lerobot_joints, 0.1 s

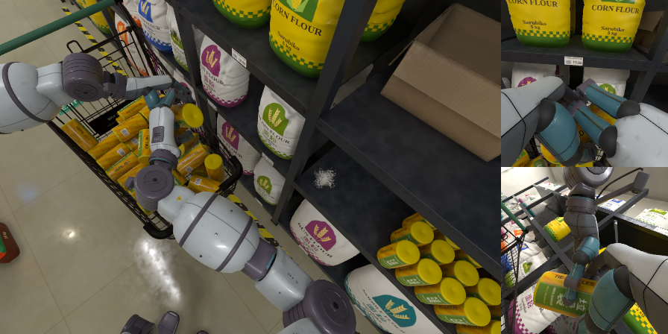R joints 65 24 -74 119 -24 -67 53, 682 141 1080, 78 7 -62, 52 47 71, 78, tips 21 9 153, 30 107 155, 6 108 155. L joints 70 60 -58 112 70 -45 53, 697 156 1064, -4 -57 -82, -99 11 -3, 51, tips 22 -22 153, 30 -93 154, 6 -94 154. Torso joints 527. Base. Camera 349 -226 1675, 42 19 -89, 44 -90 2
{"right_j1.pos": 65.2, "right_j2.pos": 24.1, "right_j3.pos": -73.8, "right_j4.pos": 118.5, "right_j5.pos": -23.7, "right_j6.pos": -66.8, "right_j7.pos": 53.4, "right_grip.pos": 66, "right_thumb_x.pos": 21.4, "right_thumb_y.pos": 8.8, "right_thumb_z.pos": 153.2, "right_index_x.pos": 29.8, "right_index_y.pos": 107.1, "right_index_z.pos": 154.7, "right_middle_x.pos": 5.8, "right_middle_y.pos": 107.6, "right_middle_z.pos": 154.6, "left_j1.pos": 69.6, "left_j2.pos": 59.6, "left_j3.pos": -58.3, "left_j4.pos": 111.9, "left_j5.pos": 69.7, "left_j6.pos": -45.3, "left_j7.pos": 53.0, "left_grip.pos": 43, "left_thumb_x.pos": 21.5, "left_thumb_y.pos": -22.1, "left_thumb_z.pos": 152.8, "left_index_x.pos": 30.0, "left_index_y.pos": -92.9, "left_index_z.pos": 154.3, "left_middle_x.pos": 5.9, "left_middle_y.pos": -93.7, "left_middle_z.pos": 154.0, "t1.pos": 527.0, "forward.pos": 0.0, "left.pos": 0.0, "turn_left.pos": 0.0}

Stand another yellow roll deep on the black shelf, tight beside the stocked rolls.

{"right_j1.pos": 65.0, "right_j2.pos": 24.0, "right_j3.pos": -73.7, "right_j4.pos": 117.5, "right_j5.pos": -24.0, "right_j6.pos": -65.7, "right_j7.pos": 53.8, "right_grip.pos": 66, "right_thumb_x.pos": 21.3, "right_thumb_y.pos": 8.5, "right_thumb_z.pos": 153.2, "right_index_x.pos": 29.8, "right_index_y.pos": 106.4, "right_index_z.pos": 154.7, "right_middle_x.pos": 6.0, "right_middle_y.pos": 108.1, "right_middle_z.pos": 154.1, "left_j1.pos": 69.6, "left_j2.pos": 59.7, "left_j3.pos": -58.2, "left_j4.pos": 112.0, "left_j5.pos": 69.7, "left_j6.pos": -45.4, "left_j7.pos": 53.0, "left_grip.pos": 30, "left_thumb_x.pos": 23.8, "left_thumb_y.pos": -44.2, "left_thumb_z.pos": 148.7, "left_index_x.pos": 29.6, "left_index_y.pos": -77.5, "left_index_z.pos": 151.3, "left_middle_x.pos": 6.1, "left_middle_y.pos": -85.4, "left_middle_z.pos": 152.1, "t1.pos": 527.2, "forward.pos": 0.0, "left.pos": 0.0, "turn_left.pos": 0.0}
